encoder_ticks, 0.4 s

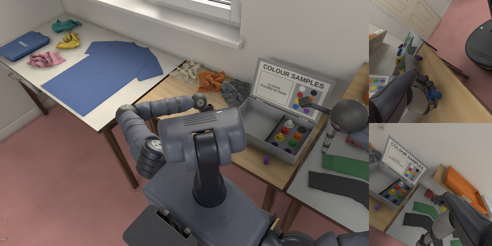R joints 122 50 -85 123 -91 93 -107, 443 -161 352, 0 0 -100, 100 0 0, 96, tips 15 -12 123, 21 106 124, 4 106 125, -13 107 122, -28 104 102. L joints 50 68 -62 107 103 -55 -74, 470 250 31, 26 -2 -97, 7 100 0, 20, tips 15 -27 124, 24 -61 126, 6 -61 126, -10 -40 62, -21 -39 56. Torso joints 604. Base. Camera -165 -187 1006, 45 49 -75, 64 -76 -11
3440,2620,1086,3449,1008,3109,827,96,15,-12,123,21,106,124,4,106,125,-13,107,122,-28,104,102,2612,2821,1339,3266,3215,1418,1210,20,15,-27,124,24,-61,126,6,-61,126,-10,-40,62,-21,-39,56,604,0,0,2048

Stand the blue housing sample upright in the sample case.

3440,2620,1086,3449,1008,3109,827,96,15,-12,123,21,106,124,4,106,125,-13,107,122,-28,104,102,2624,2824,1328,3267,3220,1420,1211,4,16,-38,122,23,-56,125,7,-56,124,-10,-40,58,-21,-39,53,604,0,0,2048
